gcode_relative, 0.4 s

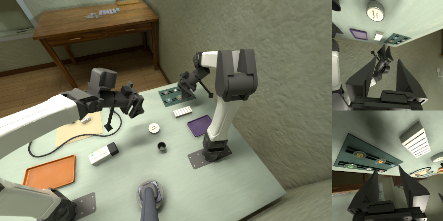R 393 -326 58, 28 53 -80, -83 55 7, 56. L 310 -56 162, 24 -77 -59, 97 24 9, 55. Camera -90 -27 638, 57 -22 -79, -36 -93 0

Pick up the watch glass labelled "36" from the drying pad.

T1 G91 G1 X24.3 Y5.2 Z-27.3 A-1.2 B-3.5 C-0.1 S55.6
